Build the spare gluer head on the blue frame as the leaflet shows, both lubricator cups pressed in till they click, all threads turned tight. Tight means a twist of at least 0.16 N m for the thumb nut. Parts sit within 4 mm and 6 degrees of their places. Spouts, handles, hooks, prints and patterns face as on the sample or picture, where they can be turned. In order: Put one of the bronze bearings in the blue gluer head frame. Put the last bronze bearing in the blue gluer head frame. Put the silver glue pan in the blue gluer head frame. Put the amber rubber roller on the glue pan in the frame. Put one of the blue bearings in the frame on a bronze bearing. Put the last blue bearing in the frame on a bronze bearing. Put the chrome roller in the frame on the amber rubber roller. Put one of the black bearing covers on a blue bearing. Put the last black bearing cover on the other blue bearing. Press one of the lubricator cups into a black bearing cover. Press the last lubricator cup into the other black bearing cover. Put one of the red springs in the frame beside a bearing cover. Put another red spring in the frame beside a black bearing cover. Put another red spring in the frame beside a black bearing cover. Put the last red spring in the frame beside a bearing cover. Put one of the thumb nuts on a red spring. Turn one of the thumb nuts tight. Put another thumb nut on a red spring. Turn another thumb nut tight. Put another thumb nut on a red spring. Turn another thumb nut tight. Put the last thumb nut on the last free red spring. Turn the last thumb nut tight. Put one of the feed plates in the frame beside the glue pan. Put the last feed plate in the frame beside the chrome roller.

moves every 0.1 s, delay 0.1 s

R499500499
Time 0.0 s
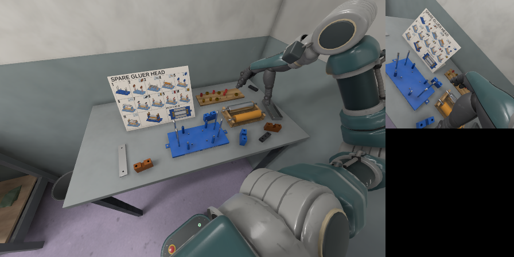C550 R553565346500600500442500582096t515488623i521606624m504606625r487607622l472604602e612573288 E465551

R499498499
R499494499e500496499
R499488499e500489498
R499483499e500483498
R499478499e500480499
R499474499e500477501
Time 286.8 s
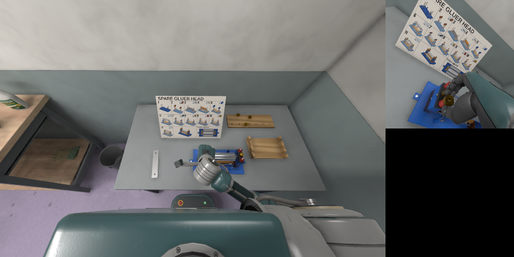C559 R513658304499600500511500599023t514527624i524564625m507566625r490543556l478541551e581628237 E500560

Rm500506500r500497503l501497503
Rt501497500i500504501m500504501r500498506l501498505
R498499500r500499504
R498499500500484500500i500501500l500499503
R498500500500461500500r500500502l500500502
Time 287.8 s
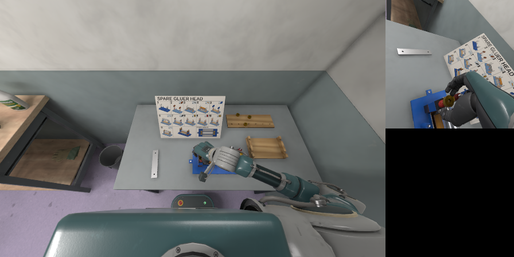C559 R512658303501600500418501558035t515522624i524572626m507572625r490540565l478538559e607605257 E500560

R499498500500448501500
R499499499499449501500
R499499499499448501500
R499499499499447501500
R498499498499445500500
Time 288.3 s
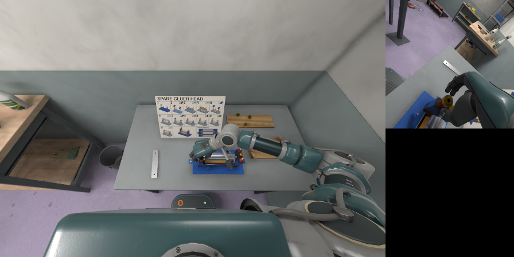C559 R513658303501600500405501469035t515522624i524572626m507572625r490540566l478538559e605595278 E500560

R498499498499443500500t500504500i500496500m500496500
R498499498499441500500t500505500i500494500m500495500
R499499498499441500500t500505500i500494500m500495500
R499499498500441500500t500505500i500495500m500495500
R500499498500442500500t500505499i499498499m499498499r500500499
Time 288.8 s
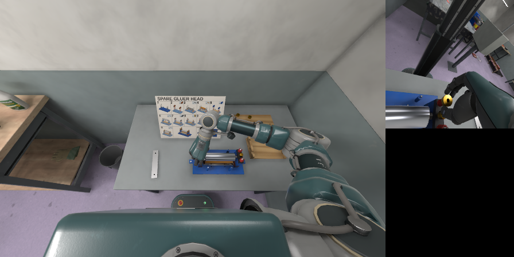C559 R513658303500600500468500405024t515527625i524566626m507566625r490540566l478538559e591596293 E500560

R500499499500442499500t501515496i499494498m499494497r500500497l501501498e461493530
R499499499500452499500t502526490i498489496m499490495e467483530
R498499498500492499500t502530487i498486495m500488494r500500497l501501497
R498499497500533499500i498486495r500500497e520498490
R499499497500554500500t501530487i498482494m499485494r500500497l500500498
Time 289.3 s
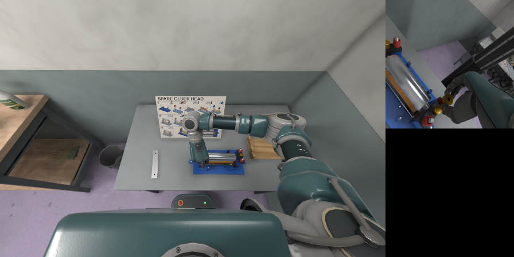C559 R514658303501600501524500403017t517532623i523563625m506563624r491540563l479540556e577592305 E500560

R498499497500558500500t501529487i498484494r500500497l500500498
R497499498500559500500t502528488i498486495m500487495r500500497l500500498
R497499498500559501500t503522492i497490497m501492497l500501498
R497499498500559501500t502516495i498493498m501495498r499501498l500501498
R497499498500558501500t502511497i498496499m500497499r499501498l500501498
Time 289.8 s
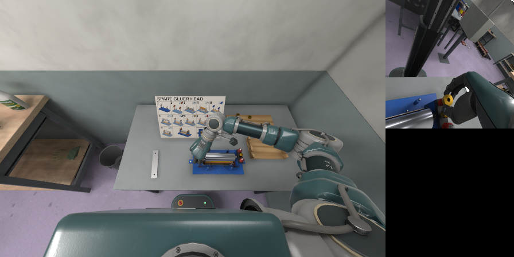C559 R513658303501600500423501437017t515530624i524562625m506562624r490540558l479541553e599594286 E500560

R497499498500557500500t502508498i499497499m500499500
R497499498500556501500t502505499i499499500m500500501r500501499l500501499e522508454
R497500499501554501500t502505499r500502500e514517451
R498500498501553500500t503509498i499498499m500499499
R498500498500553500500t503508498m500499499r500501500
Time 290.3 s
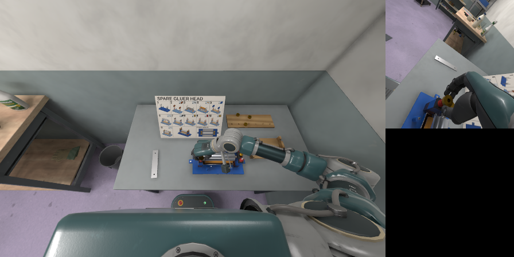C559 R513658303501600499404501528019t514529624i524562625m506563625r490542557l478542551e609598265 E500560

R498500499501554501500t503510498i499496499m500497499
R498499499501556500500t504514496i499494498m500494498
R498499499501558500500t504520494i499491498m500492497
R498499500501560500500t502509498i499496499m500496499
R498499500501559500500t500499500i500501500m500501500
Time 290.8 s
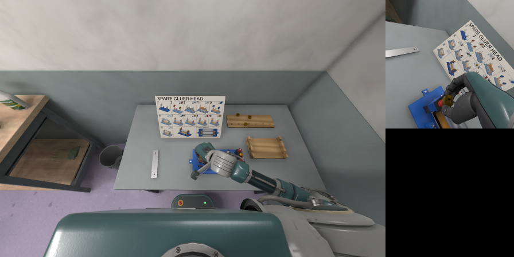C559 R513658304500600499471501596018t514529624i524562625m506562625r490542557l478542551e594619244 E500560

R499499499501531500500t500498500i500502500m500502500
R499500499501486499500t501498500i500502500m500502500
R500500500500454499500t501498500i500503500m500501499
R501500500500444500500t500497500i500504500m500502500
R499499499500443501500t500495500i500506500m500506500r500498503l500500502
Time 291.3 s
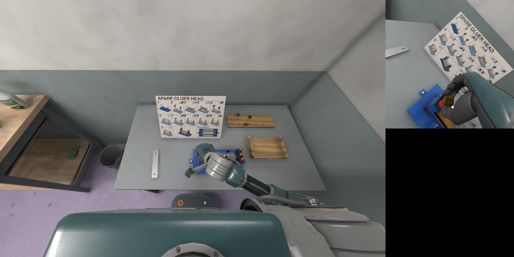C559 R513658304501600500458500591024t515526624i524565625m506566625r490542557l478542551e595619243 E500560

R497499499499444501500r500497504l500499503
R498498500499446501500i500503500r500499506l501497504
R499498500500448501500i500502500r500500504l501498505
R499499500500449501500r500500502l500500503
R498499499499448501500r500500502l500500503
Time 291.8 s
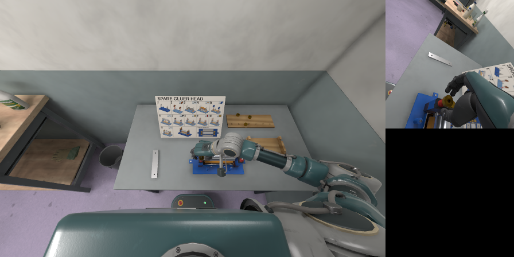C559 R513658303501600500401501517034t515522624i524571625m506571625r490540563l479539557e609598265 E500560

R498499499499447501500r500500502
R498499498499445500500r500500502
R498499498499443500500t500503500i500499500m500498500l500500501
R498499498499441500500t500505500i500497500m500496500r500500501
R498499498499441500500
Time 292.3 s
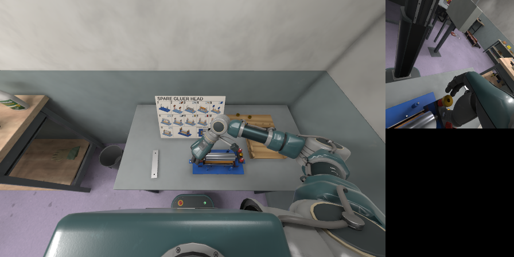C559 R513658303500600500430500428032t515523624i524571625m506570625r490540566l478539559e599595285 E500560

R499499498500442500500t500504500i500497500m500496500
R499499498500442499500t500501500i500497500m500496500
R499500498500441499500t500499500i500497500
R499499499500448499500t500498500i500497500e465484530
R499499499500486499500t501504499i499500500e489484516
